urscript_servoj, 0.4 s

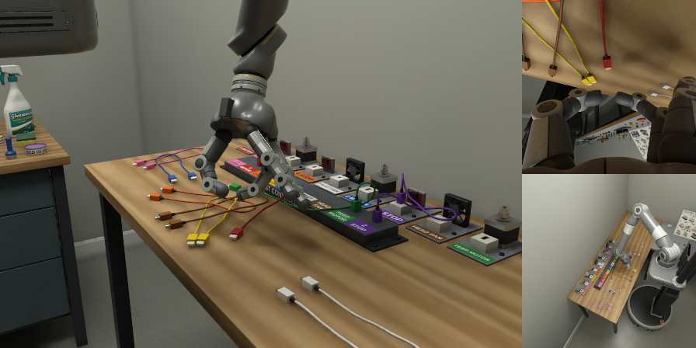R joints 41 65 39 124 126 -69 -35, 350 -90 77, -39 -25 -89, 38 -92 9, 19, tips 0 -22 158, 30 118 163, 0 20 160, -30 125 157. Torso joints 973. Base. Camera -84 -749 378, 57 76 -31, 80 -60 -1
servoj([0.7217, 1.1284, 0.6847, 2.1560, 2.1940, -1.1970, -0.6107])
rq_move(223)
set_thumb([0.000, -0.022, 0.158])
set_index([0.030, 0.118, 0.163])
set_middle([0.000, 0.020, 0.160])
set_ring([-0.030, 0.125, 0.157])
set_torso([0.973])
set_base([0.000, 0.000, 0.0000])

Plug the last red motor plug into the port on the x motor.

servoj([0.7109, 1.1390, 0.6818, 2.1397, 2.2163, -1.2195, -0.6356])
set_index([0.030, 0.124, 0.157])
set_ring([-0.030, 0.124, 0.157])
set_base([0.000, 0.000, -0.0002])
